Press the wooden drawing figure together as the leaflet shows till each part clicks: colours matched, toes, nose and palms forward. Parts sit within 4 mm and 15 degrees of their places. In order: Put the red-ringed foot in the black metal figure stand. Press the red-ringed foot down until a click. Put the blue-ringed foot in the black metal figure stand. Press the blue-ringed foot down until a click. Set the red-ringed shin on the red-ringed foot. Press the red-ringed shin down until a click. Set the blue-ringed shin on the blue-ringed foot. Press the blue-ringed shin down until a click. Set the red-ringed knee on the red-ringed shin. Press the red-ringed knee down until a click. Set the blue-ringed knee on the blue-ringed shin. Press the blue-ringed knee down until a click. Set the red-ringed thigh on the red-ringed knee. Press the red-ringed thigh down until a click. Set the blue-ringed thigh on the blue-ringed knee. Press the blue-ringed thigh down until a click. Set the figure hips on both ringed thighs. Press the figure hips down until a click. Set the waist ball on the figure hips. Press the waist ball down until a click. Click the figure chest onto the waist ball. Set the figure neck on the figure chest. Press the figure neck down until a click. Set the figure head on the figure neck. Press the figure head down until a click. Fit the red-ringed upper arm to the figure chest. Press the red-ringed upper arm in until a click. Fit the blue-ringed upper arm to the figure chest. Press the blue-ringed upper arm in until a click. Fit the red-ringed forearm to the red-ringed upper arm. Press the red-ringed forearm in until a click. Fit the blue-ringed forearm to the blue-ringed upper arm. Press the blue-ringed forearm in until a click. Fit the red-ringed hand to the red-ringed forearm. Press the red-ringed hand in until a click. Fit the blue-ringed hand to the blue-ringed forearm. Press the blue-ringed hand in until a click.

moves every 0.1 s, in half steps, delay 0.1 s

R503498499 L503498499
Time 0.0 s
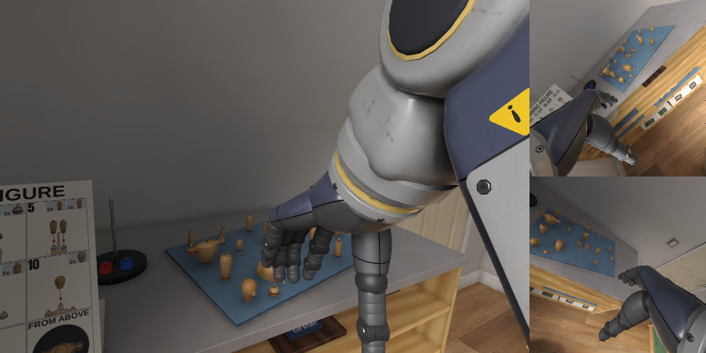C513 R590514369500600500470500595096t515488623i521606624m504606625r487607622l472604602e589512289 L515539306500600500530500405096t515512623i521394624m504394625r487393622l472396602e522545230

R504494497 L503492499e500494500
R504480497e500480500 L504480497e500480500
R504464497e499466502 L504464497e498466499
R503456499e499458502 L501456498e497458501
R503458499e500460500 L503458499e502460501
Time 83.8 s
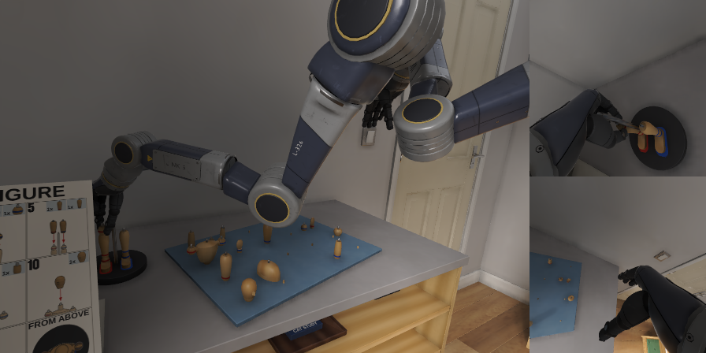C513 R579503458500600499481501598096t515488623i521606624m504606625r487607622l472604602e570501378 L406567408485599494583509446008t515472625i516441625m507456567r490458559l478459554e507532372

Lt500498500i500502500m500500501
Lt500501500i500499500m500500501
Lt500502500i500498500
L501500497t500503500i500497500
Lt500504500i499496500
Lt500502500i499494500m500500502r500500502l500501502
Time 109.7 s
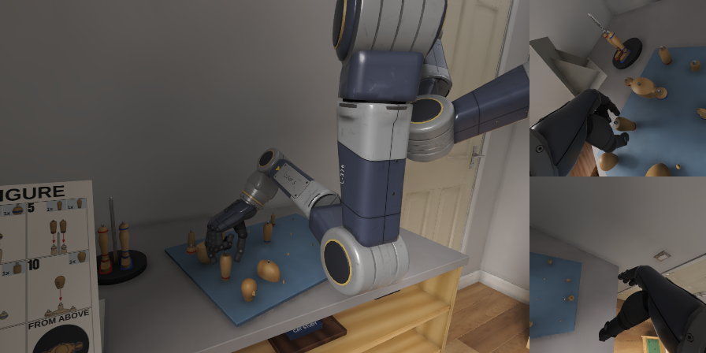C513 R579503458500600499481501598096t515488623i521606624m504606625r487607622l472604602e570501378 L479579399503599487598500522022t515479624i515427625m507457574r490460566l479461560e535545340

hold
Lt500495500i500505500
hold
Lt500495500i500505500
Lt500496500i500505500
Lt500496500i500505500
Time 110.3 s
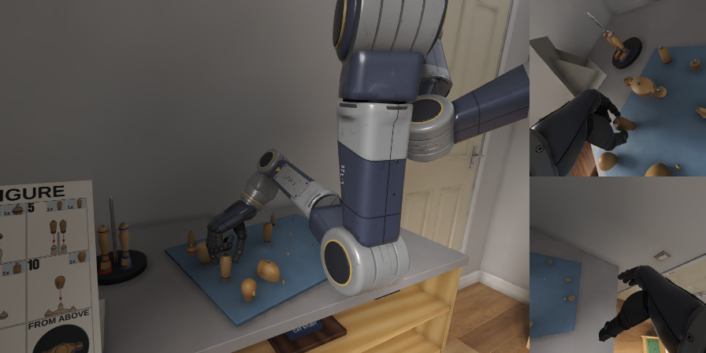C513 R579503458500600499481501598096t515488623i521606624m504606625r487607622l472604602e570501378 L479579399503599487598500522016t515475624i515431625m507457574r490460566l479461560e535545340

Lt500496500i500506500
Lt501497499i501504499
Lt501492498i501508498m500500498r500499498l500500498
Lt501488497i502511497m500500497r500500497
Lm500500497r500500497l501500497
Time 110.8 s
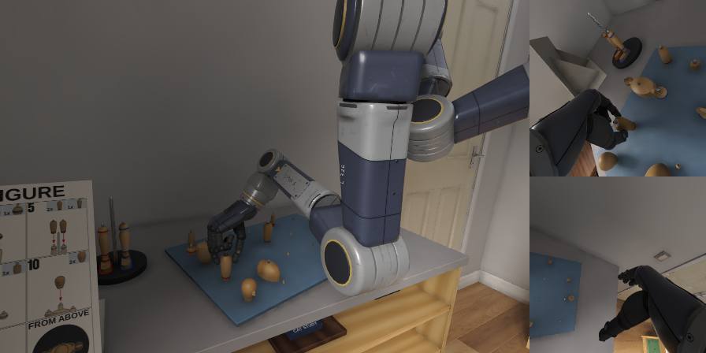C513 R579503458500600499481501598096t515488623i521606624m504606625r487607622l472604602e570501378 L479579399503599487598500522012t515473624i515435626m507456573r490460566l479461559e535545340

Lt501487497i502512497m500500497r500500497
Lm500500497r500500497l501499497
Lm500500497r500500497
hold
Lm500500497r500499497l500500498
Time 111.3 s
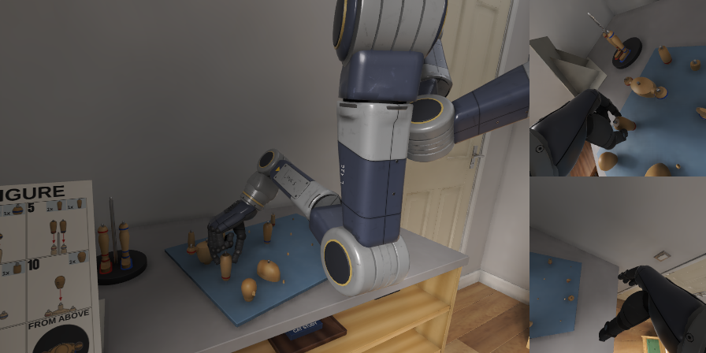C513 R579503458500600499481501598096t515488623i521606624m504606625r487607622l472604602e570501378 L479579399503599487598500522011t515472624i516435626m507456568r490460560l479460555e535545340

L501492497t501490498i501510497m500500497l500500498
L501480497t500492498i500508498m500500497l500500498
L495468496500502500500t500493498i500507498m500499498r499499499l500499499
L485462491498504501500t501494499i501506499m500499500
L469460489498508501500t501494499i501505499m500500501r500499501l500499501
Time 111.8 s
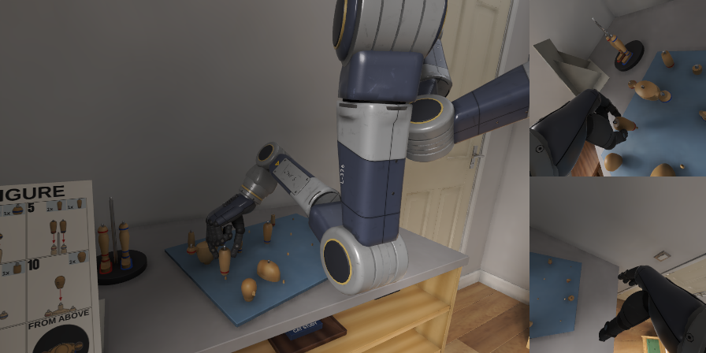C513 R579503458500600499481501598096t515488623i521606624m504606625r487607622l472604602e570501378 L478575398503599487598500521012t515473624i515435626m507456564r490459558l479460552e535545341

L454462491500510500500t501495499m500500502
L441462493500514500500t500495499m500500503r500500502l500500502
L430462495501516502500i500505499
L421460495501518502500t500496499m500500502r500501502l501501502
L415456493501524502500
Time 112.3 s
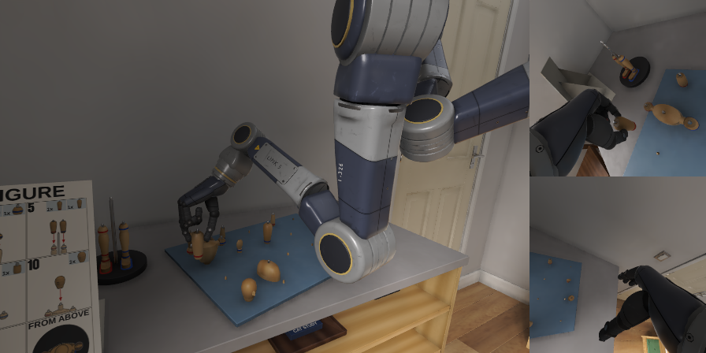C513 R579503458500600499481501598096t515488623i521606624m504606625r487607622l472604602e570501378 L462564397502599486600500509013t515473625i515434626m507456567r490458560l478459554e534544349

L411454490501528502500m499500502
L408454490501530502500r500500501
L407458495501534502500i501504499
L408462501501536502500
L413464508501536502500e440466555
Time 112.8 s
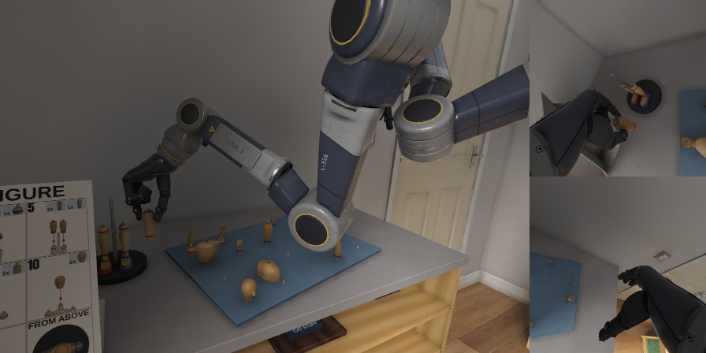C513 R579503458500600499481501598096t515488623i521606624m504606625r487607622l472604602e570501378 L433551395498599487597499476013t515473624i515434626m506456569r490459561l479460555e521538369

L418470516502534503500e437462547
L427476523502532503500
L436482526501528502500
L446490527501522502500
L457496530501516502500
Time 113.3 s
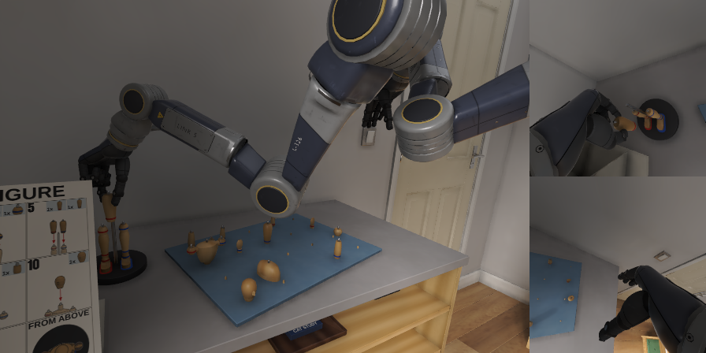C513 R579503458500600499481501598096t515488623i521606624m504606625r487607622l472604602e570501378 L412546402493599489587500451013t515473624i515434626m506456569r490459562l479460556e505528378

L468500528501510502500
L477506524501506502500
L489506516
L500502507
L503498501
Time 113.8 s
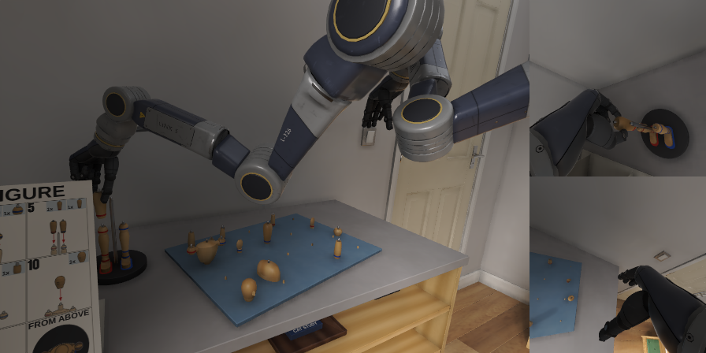C513 R579503458500600499481501598096t515488623i521606624m504606625r487607622l472604602e570501378 L406547407492599489584501446013t515473624i515434626m506456569r490459562l479460556e500524380

hold
hold
Lt501492499i501508498
Lt501488497i502513496m500500498r500499498l500500499
Lt501488497m500500497r500500497l500500498
Lt500487497r500500497
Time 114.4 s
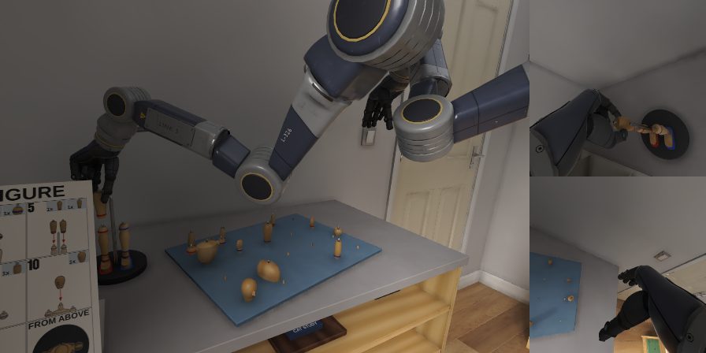C513 R579503458500600499481501598096t515488623i521606624m504606625r487607622l472604602e570501378 L406547407492599489584501446012t515472624i516435625m506456567r490458560l479460555e500525380

Lt501487497i501512497m500500497r500499497l500499498
Lm500500497l500499498
L502500499
L502506499499500498500m500499498r499499498l500499498
L502512496
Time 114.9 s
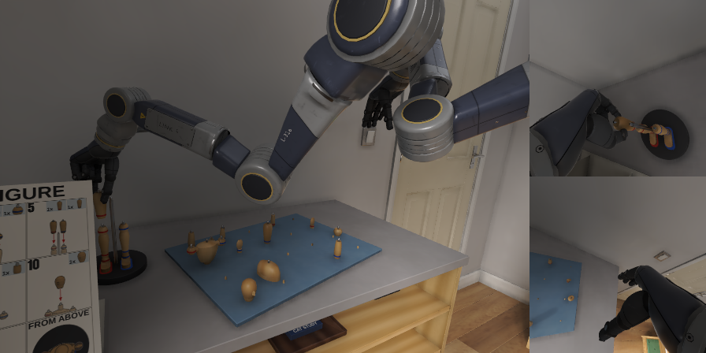C513 R579503458500600499481501598096t515488623i521606624m504606625r487607622l472604602e570501378 L406548407492599489584501446012t515472625i515435626m506456564r490458557l478459552e500525380

L502512496
L503512498
L502510499
L502510499
L503508498
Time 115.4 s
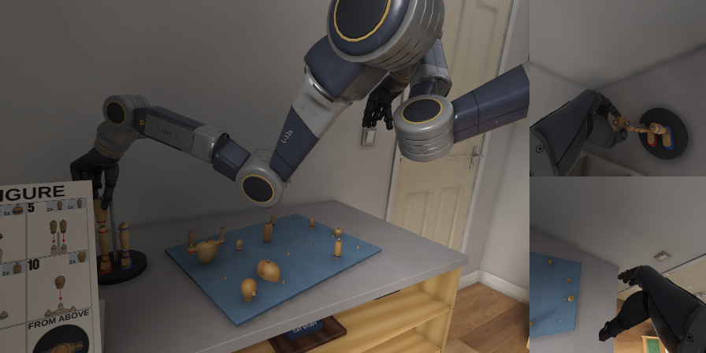C513 R579503458500600499481501598096t515488623i521606624m504606625r487607622l472604602e570501378 L406552407493599489584500446012t515472625i515435626m506455563r490457556l478458551e501525379

L503508498
hold
hold
hold
L501502497497500499500t501491498i501510498
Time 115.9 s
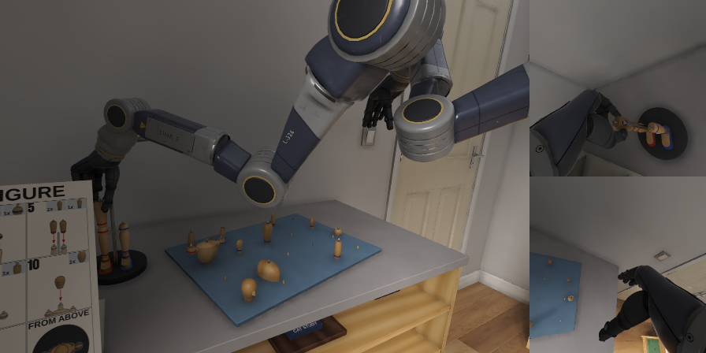C513 R579503458500600499481501598096t515488623i521606624m504606625r487607622l472604602e570501378 L406553407493599489584500446012t515472624i515435626m506455563r490457556l478458551e501526378

Lt500497499i500503499
L503502498500500500500t500501500i500499500
Lt500502500i500498500
Lt500503500i500497500
Lt500504500i500496500
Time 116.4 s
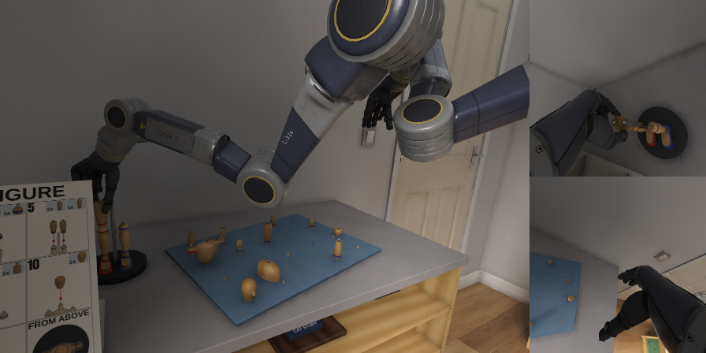C513 R579503458500600499481501598096t515488623i521606624m504606625r487607622l472604602e570501378 L406554407493599488584499446016t515475625i515432626m506455563r490457556l478458551e501526378

Lm500501505r500502504l500502504
Lm500502507r500501504l500501503
Lm500502508r500502507l501502506
Lm500500505l501500503
L502492499t500499500i500502500m500499504r500500504l500500503
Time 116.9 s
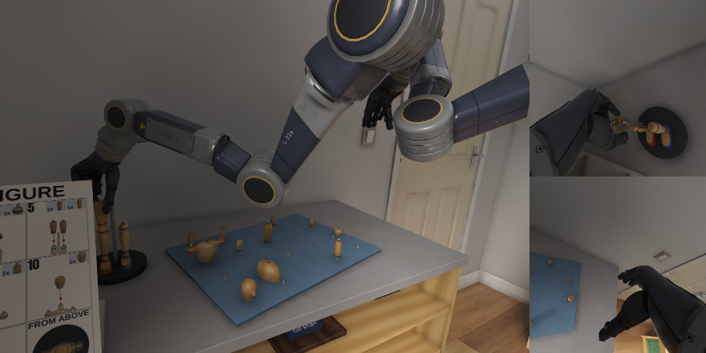C513 R579503458500600499481501598096t515488623i521606624m504606625r487607622l472604602e570501378 L406554407493599488584500446020t515478625i515429626m506457570r490459562l478460556e501526378

L503472498m500500502r500500502l500500502
L503454498m500500502r500500502
L503464498
Lr500500501l501500501
Lr500500501
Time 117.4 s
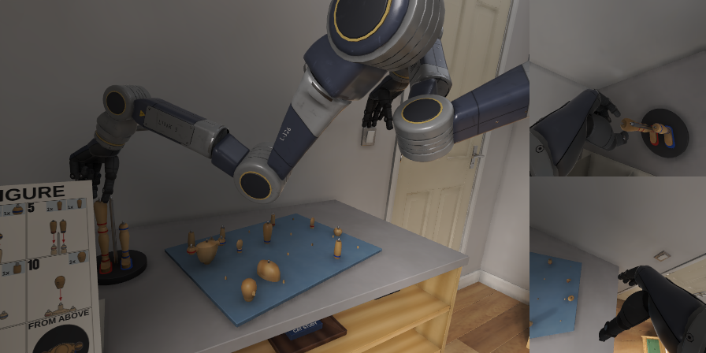C513 R579503458500600499481501598096t515488623i521606624m504606625r487607622l472604602e570501378 L406547407493599488584500446018t515477625i515430626m506457573r490459565l478460559e500524380

Lt500495500i500506500l501501501
Lt500488500i500507500
Li500507500
Lt500495500i500507500
Lt501498499i501505499
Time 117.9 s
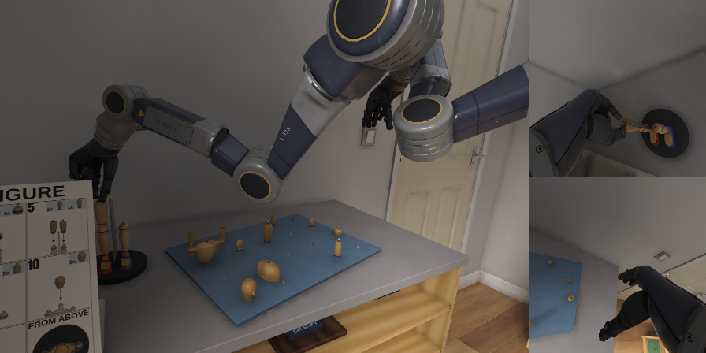C513 R579503458500600499481501598096t515488623i521606624m504606625r487607622l472604602e570501378 L406547407493599488584500446003t515466625i515438626m506457574r490460566l479461560e500524380

Lt501493498i502510497m500500499r500500498l500499499
Lt500499500i500501500m500500501r501500500l500499500
Lr500500501
L502500499r500500501l500500501
hold
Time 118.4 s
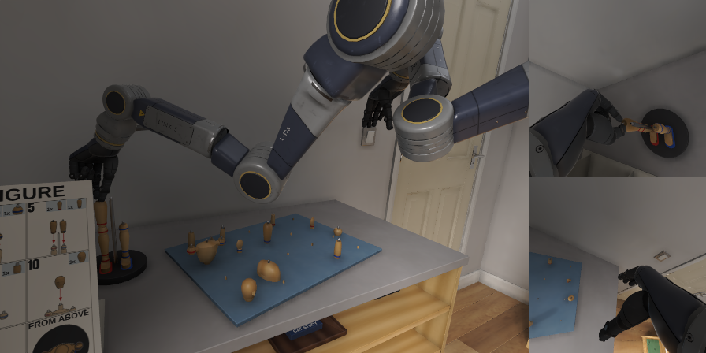C513 R579503458500600499481501598096t515488623i521606624m504606625r487607622l472604602e570501378 L406547407493599488584500446000t515464624i516442626m506457574r490460566l479460559e500524380

L503500498t500496500i501505500
L503502498t500495500i501506500
L503504498t500495500i501507499
L503506498t500498499i500504498
L503512498t501493497i501508497m500500498r500500498l500500498
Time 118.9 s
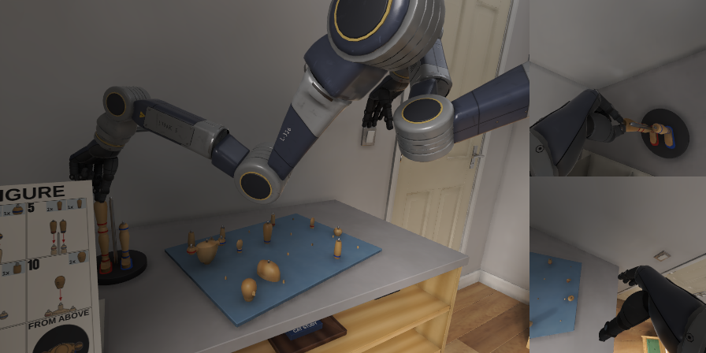C513 R579503458500600499481501598096t515488623i521606624m504606625r487607622l472604602e570501378 L406548407493599488584500446000t515463625i516445626m506457575r490460566l479461560e500524380

L502520496t502488496i502511496m500500497r500500497
L502528496t502487496i502512496m500500497r500500497l501500497
L504528495t502488496m500500497r500500497
Lm500500497r500500497l501499498
Lm500500497r500500497l501500498
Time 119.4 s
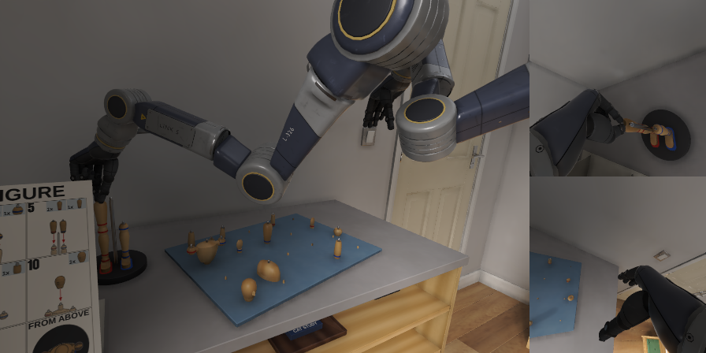C513 R580503458500600500481500598096t515488623i521606624m504606625r487607622l472604602e570501378 L406548407491599489584502446000t514462624i516446626m506457570r490460562l479460556e500525379

Lm500500497r500500497l500500498
L504524495t502492498i502509497l500500499
L505514497t500497499i500503499m500500501r500500501
L505502497t500501500i500499500l500500501
L505494497t500502500i500497500
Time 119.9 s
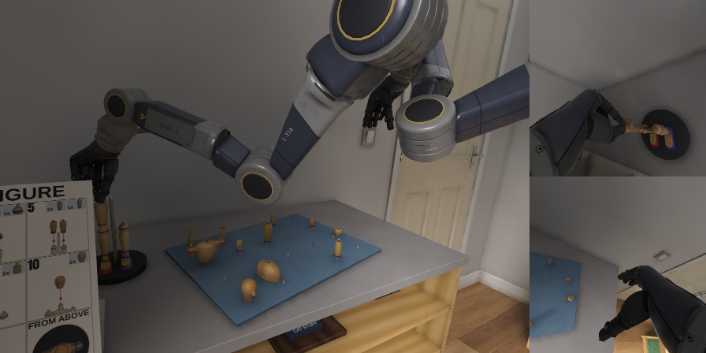C513 R579503458500600499481501598096t515488623i521606624m504606625r487607622l472604602e570501378 L406548407492599489584500446000t514463624i516445626m506457569r490460561l479460555e500524379

L505486497t500503500i499496500
L510476505t500504500i499496500
L519470514t500502500i499496500m500500502r500500502l500500502
L534476521501498502500t501501500
L548486524500496500500t501502500i500496500m500501503r500500502
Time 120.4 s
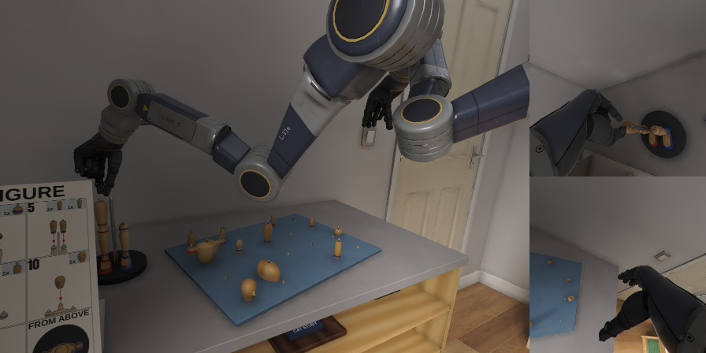C513 R579503458500600500481500598096t515488623i521606624m504606625r487607622l472604602e570501378 L410543410492599489585500447003t514467624i516440626m506456571r490460563l478460557e502524381

L559494526500494500500t501511500i500489500m500500502r500500502l500500502
L567500531500492500500t500513500i499487500m500500502r500500502
L577506532500488500500m500500502r500500502
L585508534500486500500e555520501
L592510536499486498500i500499500m500500501l501501501
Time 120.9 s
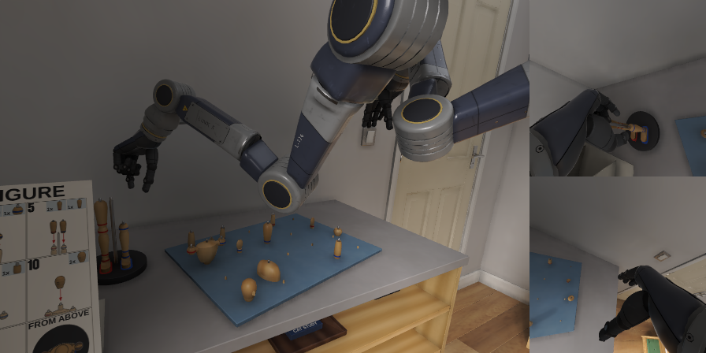C513 R579503458500600499481501598096t515488623i521606624m504606625r487607622l472604602e570501378 L429544419493599488589501455022t515479624i515427626m506457574r490460565l478460559e515530381

L595514537499486498500r500500501
L595516537500484500500
L595518537500482500500
L597518538499484498500
L596520536499484498500
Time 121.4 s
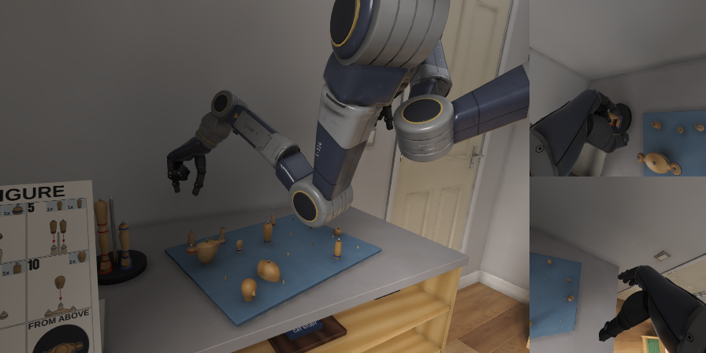C513 R579503458500600499481501598096t515488623i521606624m504606625r487607622l472604602e570501378 L453548429495599487595501468023t515480624i515427626m506457574r490460566l479461560e526534378

L596522536500482500500
L595524534500482500500
L594524535499484498500
L591526535499484498500
L584526532502486499500
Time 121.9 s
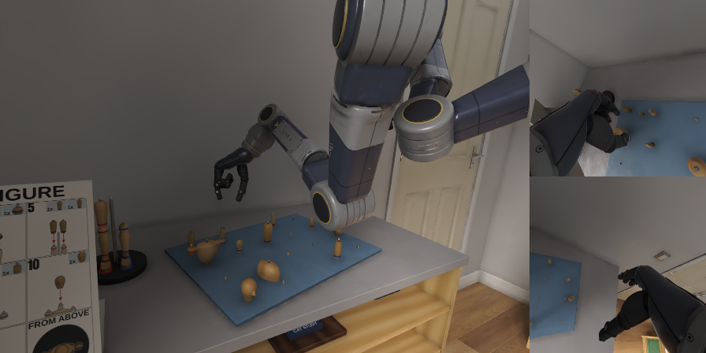C513 R579503458500600499481501598096t515488623i521606624m504606625r487607622l472604602e570501378 L479555439497599486599500484023t515480624i515427626m506457574r490460566l479461560e536536376

L578524526502488499500
L569524523499490498500
L561524521499492498500
L551522517500494500500
L542522514500496500500
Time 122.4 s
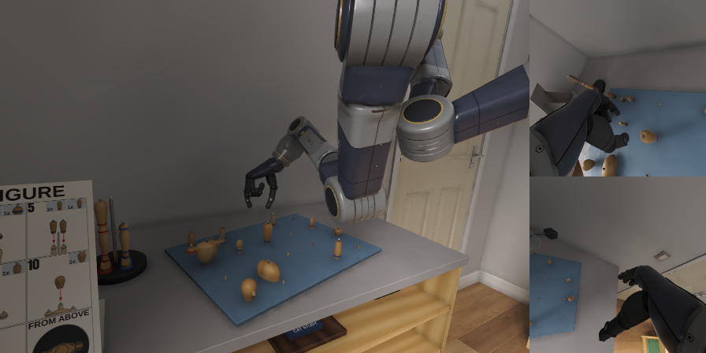C513 R579503458500600499481501598096t515488623i521606624m504606625r487607622l472604602e570501378 L499563447499599486600500494023t515480624i515427626m506457574r490460566l479461560e542534378

L531522511
L520520506502498499500
L510512501
hold
hold
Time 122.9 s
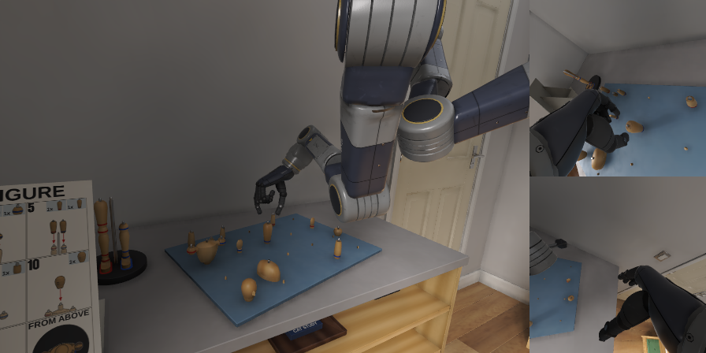C513 R579503458500600499481501598096t515488623i521606624m504606625r487607622l472604602e570501378 L504567449499599486600500496023t515480624i515427626m506457574r490460566l479461560e544533378

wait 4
L499498498
hold
hold
hold
L502520496
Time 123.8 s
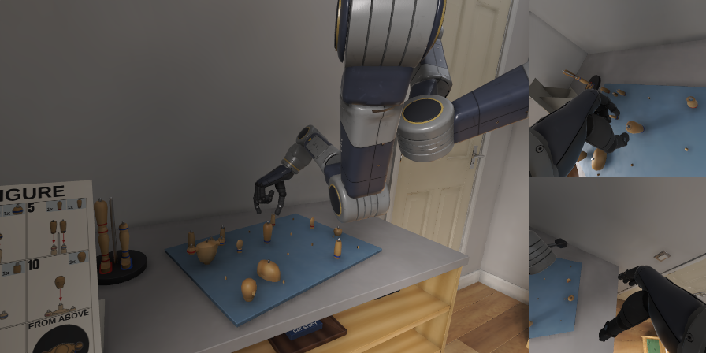C513 R579503458500600499481501598096t515488623i521606624m504606625r487607622l472604602e570501378 L504567449500599486600500496023t515480624i515427626m506457574r490460566l479461560e544533378

L504542495
L504548495
L501542494
L501530494
L502518496
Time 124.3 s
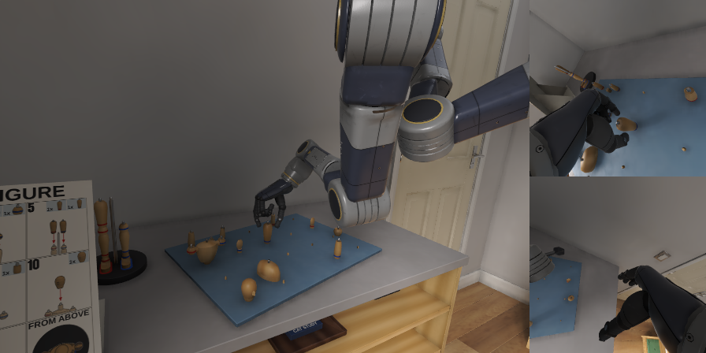C513 R579503458500600499481501598096t515488623i521606624m504606625r487607622l472604602e570501378 L504579448499599486600500496023t515480624i515427626m506457574r490460566l479461560e543535376

hold
hold
Lt500496500i500506500
Lt500495500
Lt500495500i500507499
